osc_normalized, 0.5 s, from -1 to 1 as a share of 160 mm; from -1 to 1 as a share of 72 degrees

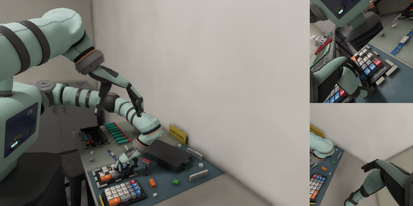R 478 -201 1139, 0 0 -100, 100 0 0, 81, tips 13 -10 103, 18 89 104, 3 90 105. L 483 -11 821, 1 15 -99, 92 39 7, 15, tips 14 -19 91, 15 -58 87, 5 -37 62. Base. Camera 524 -631 1297, 9 95 -30, 100 -9 2

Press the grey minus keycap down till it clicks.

[0.005, 0.000, -0.002, 0.000, 0.000, 0.000, -1.00, 0.000, 0.000, 0.000, 0.000, 0.000, 0.000, 0.000, 0.000, 0.000, 0.000, -0.001, 0.070, 0.000, 0.000, 0.000, 0.53, 0.000, 0.000, 0.000, -0.007, -0.022, 0.027, 0.000, 0.000, 0.000, 0.000, 0.000, 0.000]
